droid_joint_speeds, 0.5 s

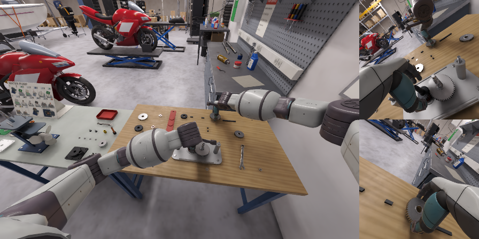R joints 97 33 -107 75 50 -48 71, 887 -182 35, 0 -1 -100, 100 -9 1, 72, tips 21 11 153, 34 103 155, 9 104 154. L joints 53 28 -61 123 14 -99 66, 568 -13 85, 1 0 -100, -100 -1 -1, 60, tips 22 -18 153, 34 -98 155, 9 -99 155. Torso joints 530. Base. Camera 160 10 669, 71 9 -70, 12 -99 0

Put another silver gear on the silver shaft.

[0.13, 0.22, 0.01, 0.69, -0.15, -0.33, 0.28, 0.52, 0.000, 0.000, 0.000, 0.000, 0.000, 0.000, 0.000, 0.000, 0.000, 0.13, 0.13, 0.26, 0.04, 0.28, -0.08, -0.10, 0.30, 0.000, 0.015, 0.000, 0.000, -0.017, 0.000, 0.000, -0.016, 0.000, 0.001, 0.000, 0.000, 0.000]
